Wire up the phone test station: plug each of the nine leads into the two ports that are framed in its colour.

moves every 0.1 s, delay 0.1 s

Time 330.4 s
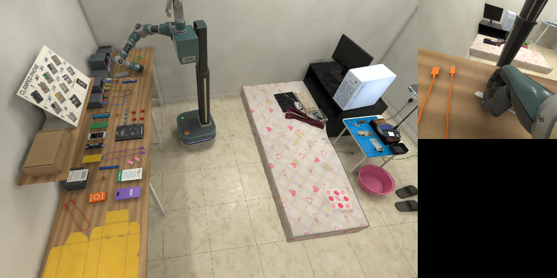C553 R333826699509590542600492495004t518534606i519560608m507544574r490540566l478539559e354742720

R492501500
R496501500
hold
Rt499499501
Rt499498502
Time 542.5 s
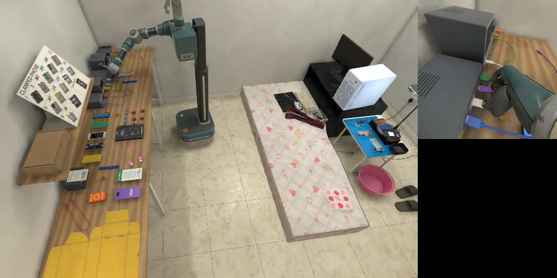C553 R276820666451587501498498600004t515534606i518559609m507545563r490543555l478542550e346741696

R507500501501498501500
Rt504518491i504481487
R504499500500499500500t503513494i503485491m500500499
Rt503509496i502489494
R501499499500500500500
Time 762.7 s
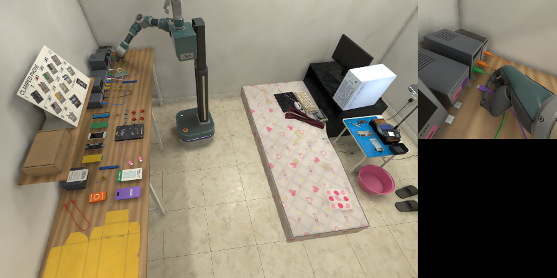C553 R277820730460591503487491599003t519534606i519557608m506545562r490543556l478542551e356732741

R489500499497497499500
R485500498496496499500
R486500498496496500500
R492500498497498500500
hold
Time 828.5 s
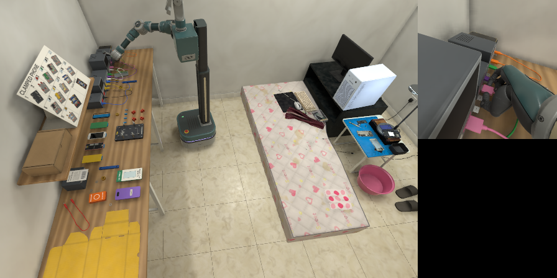C553 R267821719455589505491490599008t518532606i518563609m506545562r490543556l478542551e354737724

R504499500501500498500t500498500i500503500
R508499501503499497500t500497501i500502500
R511499502505499495500t500496501i500503500
R513498502505499495500t500498500m500499502r500499502l500499501e498495498
R512498502505499495500i499500499m500499506r500499504l500499504
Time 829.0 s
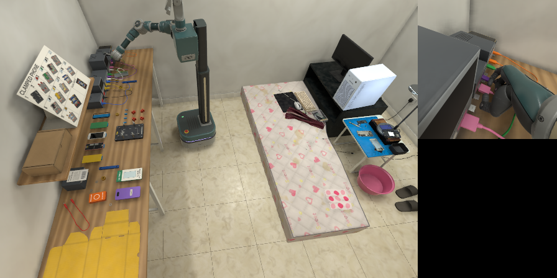C553 R271821720460591509489485598013t518528607i518567609m506545563r490542556l478541551e354736724

R510498501504499496500m500500507l500499503
R506499501503500498500t499500500m500500506r500499506l501499505
Rm500500506
Rr500499505l500500503
Rm500500503l500500502
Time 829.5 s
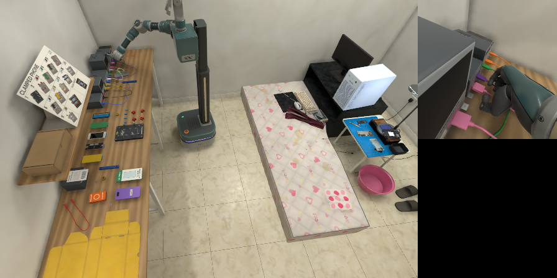C553 R273820721463592512488482598012t517528607i517567608m506544573r490541564l478540557e354735724

R502499499
Rr500500501
Rt500503500i500497500l501499501
R501501500500500499500t500502499i500497499
R501502499t501506497i501493497m500500498r500500498l501500499
R501504498501500499500t500503500i500496500m500500501r500500501l500500501
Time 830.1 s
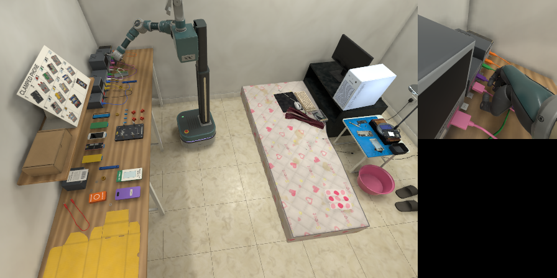C553 R273821721464593512487482598008t517531606i518563607m506544573r490540566l479539559e354735724

R501503498m500500501r500500501l500500501
R501502499t500499500i500499500r500500501l500500501
Rt501506497i502492496m500500498r500500497l500500498
Rt500499500i500499500m499500500r500500499l501500500
Rt501504498i501495498m500500499r500500499l500500499
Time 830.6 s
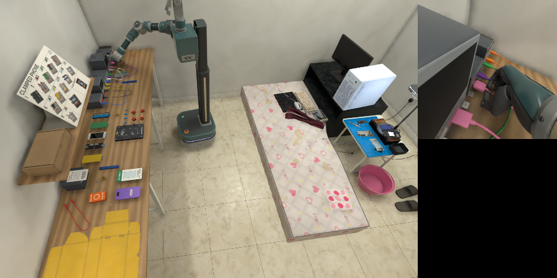C553 R273822720465593513487481597001t518535605i519557606m506543573r490540565l479539559e354736722

Rt499499502i499500502m500500501r500500501l500500501
Rt500503501i500497501m500500501r500500501l500500501
Ri500497502
Rt500504501i501496501
Rt500499500i500499500
Rt501507497i501493496m500500499r500500499l500500499
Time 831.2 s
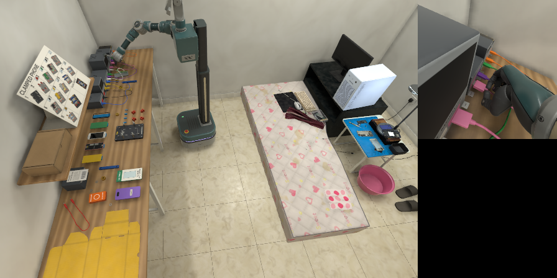C553 R273822721465593513487481597000t518537607i519554609m506543574r490540566l479539560e354736722

Rt501513492i502487491m500500497r500500497l501500497
Rt502517490i503484490
Rm500500497r500500497l501501497
Rm500500497r500500497l501501497
Rt502516491m500500497
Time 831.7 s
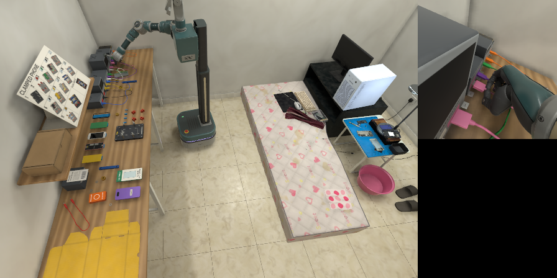C553 R273822721465593513488481597000t518539606i520552608m506543570r490540562l479540556e354736722

Ri503485490m500500497r500500497l500500498
Rm500500497r500500497l500500498
hold
R499497499500501500500m500500497r500501498l500501498
R497496499500502500500
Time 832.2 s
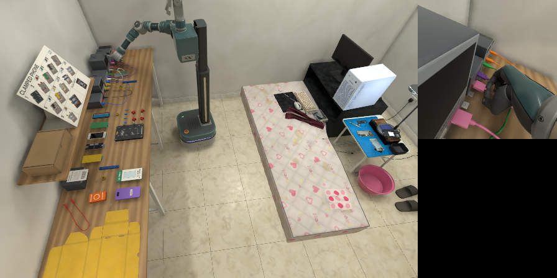C553 R273822721465593513488481598000t517539606i519553608m506543566r490540558l479540552e354736722

R495496498500503500500
R493497497500503500500t503516490m500501498r500501499l500501499
R491497496500503500500
R490497495500503500500
Rm500501500r499501499
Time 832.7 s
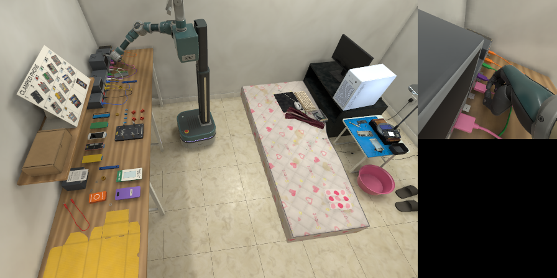C553 R272822721466593516494481598000t515539606i519553608m506545563r490542557l478542551e353738718

R492496495500501501500
hold
hold
R495498497500499500500r500501499
R497498498t504514492i503487491m500500501r500501500l500500501
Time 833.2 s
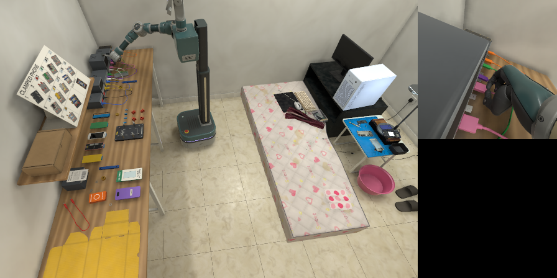C553 R271822721466593516495481598000t515539606i519553608m506545563r490542556l478542551e352739717

R499499499t503506496i501495496m500498504r500500503l500500503
R500499500t503498499i500504499m500499506r500498509l501498506
R501499500t502496501i499506500m500499509l501498507
Rt502495501i499506500
Ri499505501m500500505r500500502l500499503
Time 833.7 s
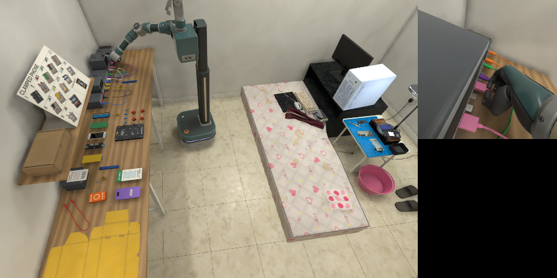C553 R271822720466593516494481598000t517537605i518558607m506543572r490541565l479540558e352738718

Rt502496502r500499501
Ri500500501
Rt502493502i500502500
R502496499498500500500t502487501i499508499
R503491499496500500500t502492501i500502500
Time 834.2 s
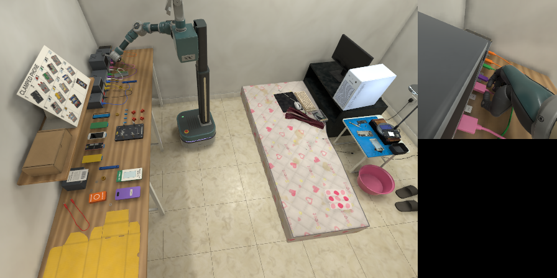C553 R272821721466593515494482598009t517529607i518563608m506544574r490540566l478539559e353737719

R508483500494500500500t501491500i499504500
R516477501493500500500t499502499i500499500
R528472498494498500500t498504498i500498498
R538469493495496500500t499503500i501497500
R548469486497494501500t500505500i500497500
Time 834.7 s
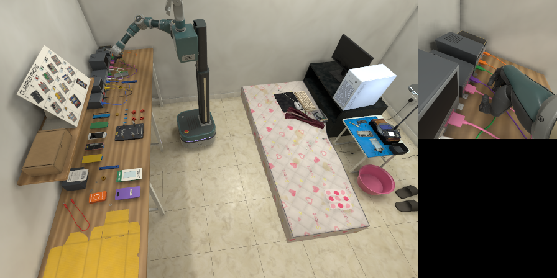C553 R281810719465594504492492599012t517527606i518564607m506544574r490540566l478539559e358726734

R554471480499492502500i500496501
R558473476501491503500t500504500i500496500
R559475474501490503500t500503500
R554478475501490502500t500503500
R547482479501492502500t500503500
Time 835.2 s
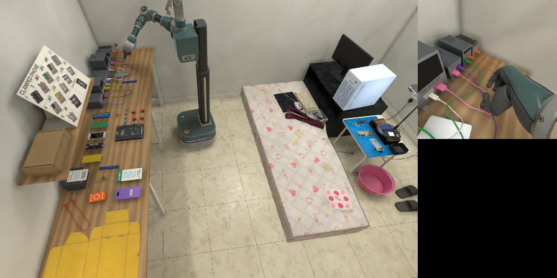C553 R309796707461592498477492597005t517532607i518560608m506544574r490540566l478539559e367719748

R534487484500494501500t500499499i500499499e506493506
R523491489500496501500t501502498i501495498m500500499r500501499l501500499
R511495494500498500500t500500499i500499500m500500501r500500501l501500500
R505499497t500504499i500497499m500500499r500500499l500500499
R501500499t500500501i500502501m500500501r500500501l500500501
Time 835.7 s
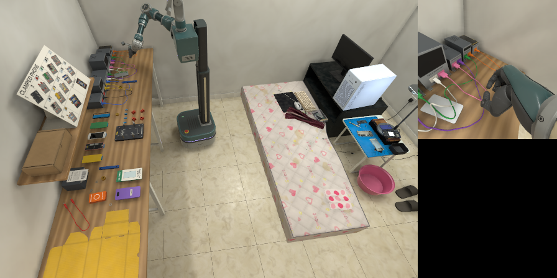C553 R319792702459591495471492595002t518534605i519557607m506543574r490540566l479539559e369717750

Rt500501501
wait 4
B500501500
B501504500
B502509500
B502514500
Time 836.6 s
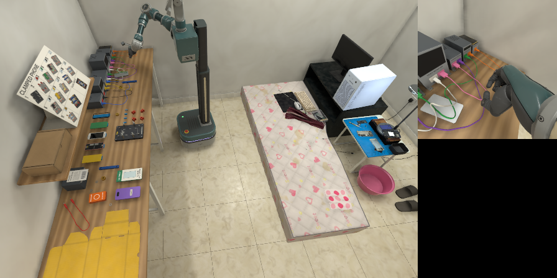C553 R319792702459591495471492595001t518535606i519559608m506543574r490540566l479539560e369717748

B503518500
B504522500
B505527500
B505532500
B506536500
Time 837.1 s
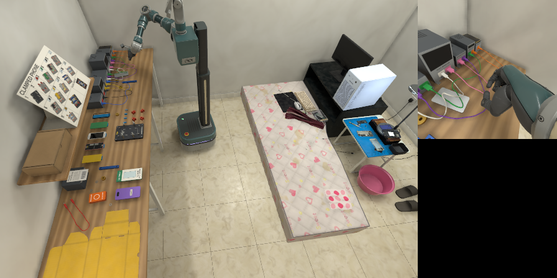C553 R319792690460591495471492595001t518535606i519559608m506543574r490540566l479539560e370717736

B507539500
B508543500
B509547500
B509551500
B510554500
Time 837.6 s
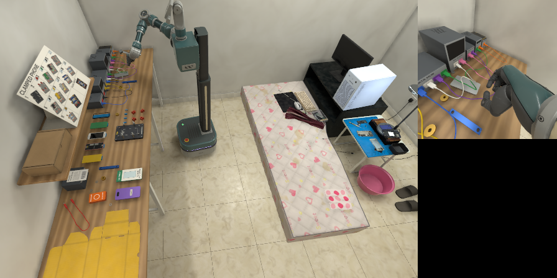C553 R321792668460591495471492595001t518535606i519559608m506543574r490540566l479539560e371717713

B510558500
B511561499
B511564499
B512566500
B512568500
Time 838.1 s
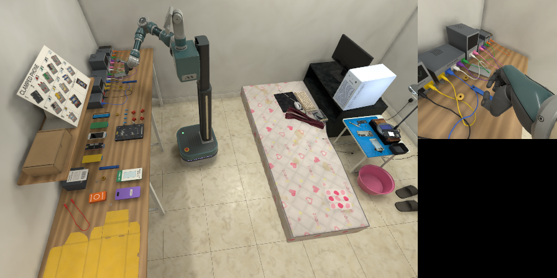C553 R323792637459591495471492595001t518535606i519559608m506543574r490540566l479539560e374717681

B513571500
B513573500
B513575500
B513576500
B514577500
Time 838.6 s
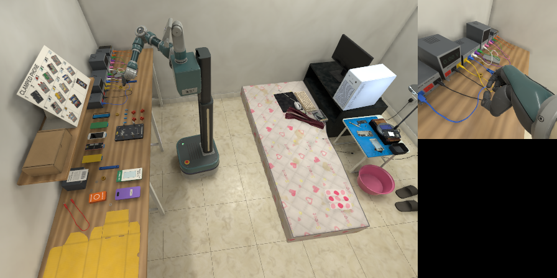C553 R326792600459591495471492595001t518535606i519559608m506543574r490540566l479539560e377717643

B514578500
B514578500
B514579499
B514579499
B514579499
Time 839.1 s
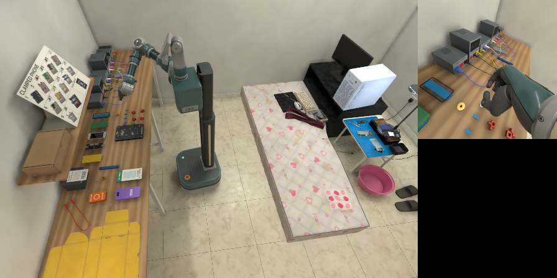C553 R329792559459591495471492595001t518535606i519559608m506543574r490540566l479539560e380717602

B514579500
B514578500
B514577500
B514575500
B513574500
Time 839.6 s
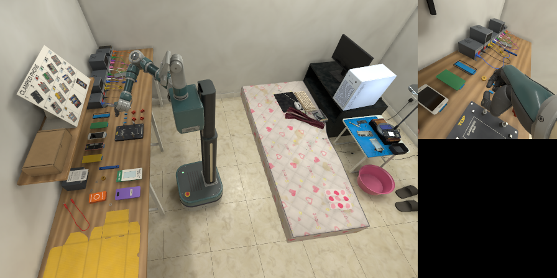C553 R332792519459591496471492595001t518535606i519559608m506543574r490540566l479539560e382717562

B513572500
B512571500
B512568500
B511566500
B511563500
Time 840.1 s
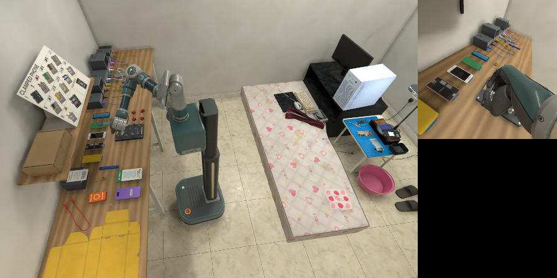C553 R335792482459591496471492595001t518535606i519559608m506543574r490540566l479539560e385717526

B511560500
B511556499
B510553499
B509550500
B508546500
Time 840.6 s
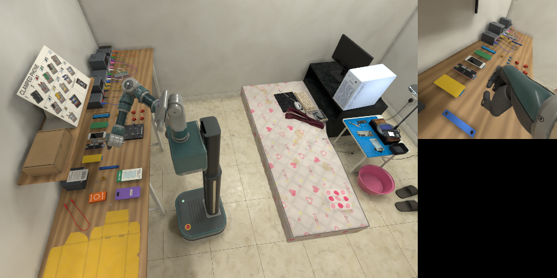C553 R337792450460591496471492595001t518535606i519559608m506543574r490540566l479539560e387717497

B507542500
B506538500
B506534500
B506530500
B505526500
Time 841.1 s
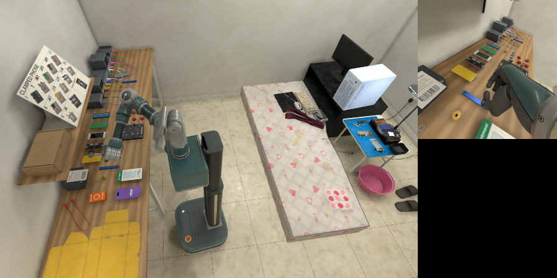C553 R338792431459591496471492595001t518535606i519559608m506543574r490540566l479539560e389717478

B504521500
B503516500
B502512500
B501507500
hold
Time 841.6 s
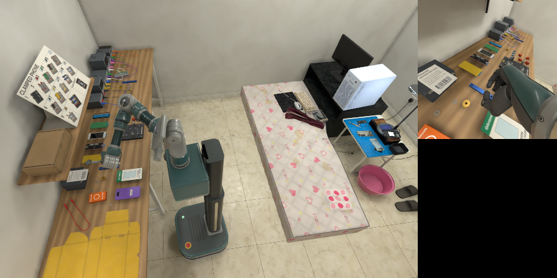C553 R338792423459591496471492595001t518535606i519559608m506543574r490540566l479539560e389717470

hold
hold
hold
hold
hold
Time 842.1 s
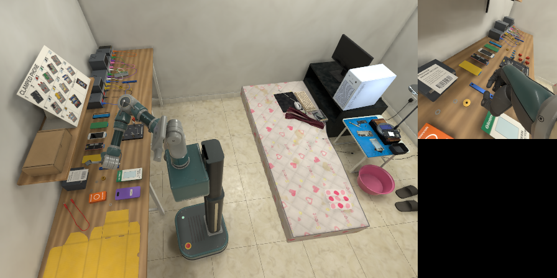C553 R338792423459591496471492595001t518535606i519559608m506543574r490540566l479539560e389717470

hold
hold
R501502493500499500500
R500504485500497499500
R498507472501495498500
R497509462501493498500
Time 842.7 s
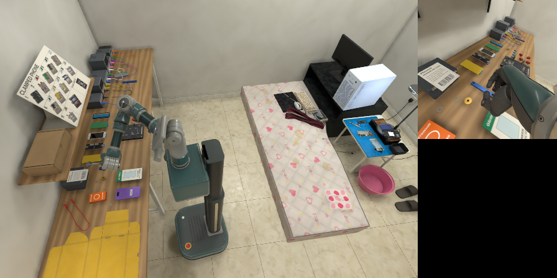C553 R338794419461592495469492595001t518535606i519559608m506543574r490540566l479539560e385717465

R497510450501491497500
R497510444500490496500
R496509440500489496500
R496508439500488496500e481503453
R496507439500488496500e484503452
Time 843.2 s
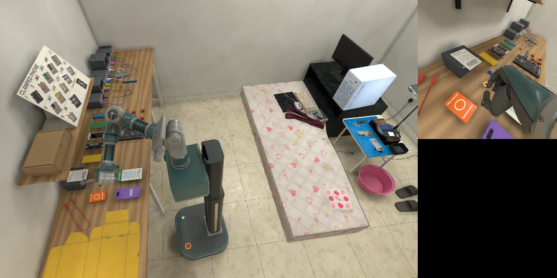C553 R335799392468594490453493588001t518535606i519559608m506543574r490540566l479539560e374719443

R496507440500489496500
R496509441500489496500
R496511442500489496500
R496517445501489496500
R496523448501489496500
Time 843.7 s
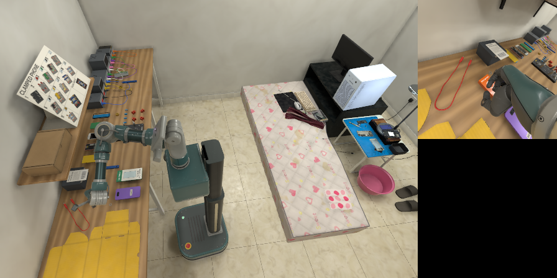C553 R332806359479597485435497576001t518535606i519559608m506543574r490540566l479539560e369724420

R497527456501490497500
R498527466501493498500
R499522477501495499500
R499515485
R500507493
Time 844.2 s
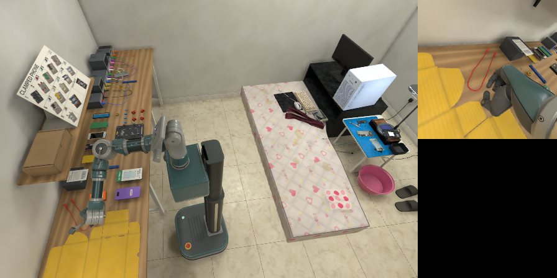C553 R331818343485598485426499568001t518535606i519559608m506543574r490540566l479539560e369732405

hold
hold
hold
hold
hold
R497504497
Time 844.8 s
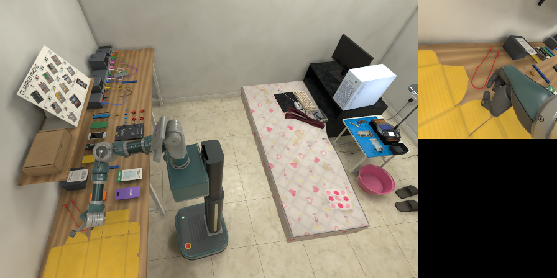C553 R331818343484598485426499568001t518535606i519559608m506543574r490540566l479539560e370733404

R492509495
R488515493
R487517492
R491518494
R497515497
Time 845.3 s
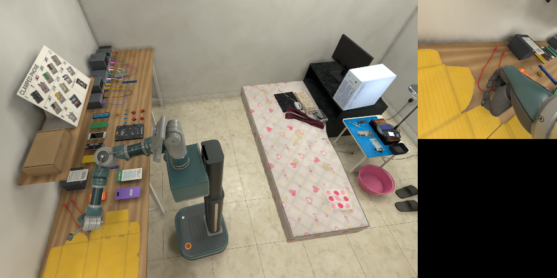C553 R325826340485598485426499568001t518535606i519559608m506543574r490540566l479539560e371739399

R501510500
R502506500
hold
hold
R501503499
Rt499499501i499500501
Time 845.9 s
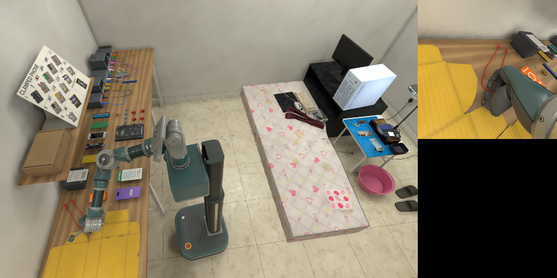C553 R325829340484598485426499568001t518536606i519559607m506543574r490540566l479539560e371741398

R501504500
Ri499501501
hold
hold
Rt500504501i500496501
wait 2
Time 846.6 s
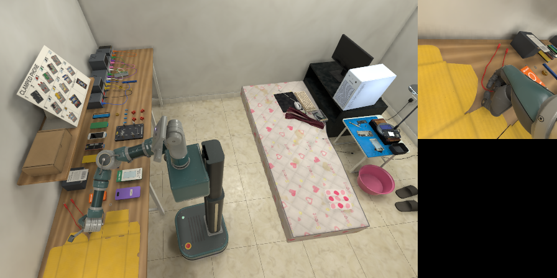C553 R324829340484598485426498568000t517539606i519556608m506543574r490540566l479539560e372741398

Ri500495500
hold
Rt500502501i501496500
Rt500503501i501496500
hold
Rt500500499i500498499
Rt500505497i500494497m500500498r500500498l500500498
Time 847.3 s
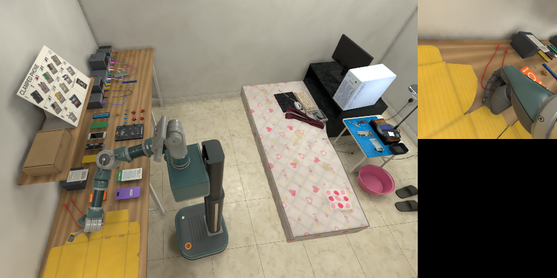C553 R325829340484598485426498568000t518539606i519553608m506543574r490540566l479539560e372741398

Rt501509495i502490494m500500497r500500497l501500497
Rt501511494i502489494m500500497
Rm500500497r500500497l501501497
Rm500500497r500500497
Rm500500497l500500498
Rm500500497r500500497l500500498
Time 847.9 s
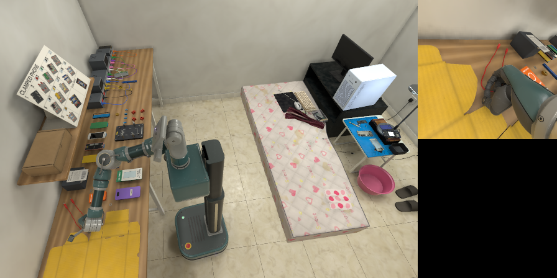C553 R325829340484598485426498568000t518539606i520552608m507544569r490540561l479540555e372741398

Rm500500497l500500498
Rm500500497r500501497l500501498
Rm500500497r500501497l500501498
R502503499m500500497l500501498
R502501499m500501498r500501498
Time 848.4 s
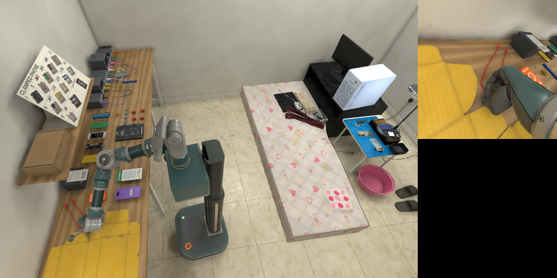C553 R325829340484598485426498568000t518539606i520552608m507544564r490541557l478541552e372741398

R501497499l500501499
R501491500m500501499r500502499
R500482501499500502500t501512494
R498473503498500504500t501509496i501492495
R496467506498500505500t500506497i500495496
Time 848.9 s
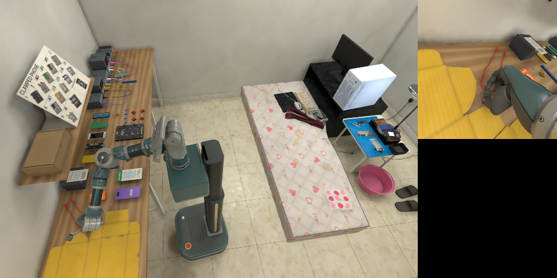C553 R324821341481597483426497568000t518539607i519552609m507545563r490543556l478542551e370737401

R495462507497500506500
R494459508497500507500i501494496
R494457507497500506500
R495455507498499505500
R496454507498499505500
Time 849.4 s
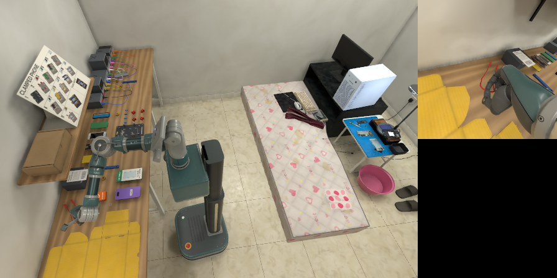C553 R320799345471593478426493567000t518540607i519552608m507545563r490543556l478542551e369724410

R497453508497500504500
R499453507497501504500
R502453507497501504500
R506453506496501504500
R510454507496502504500e506475516
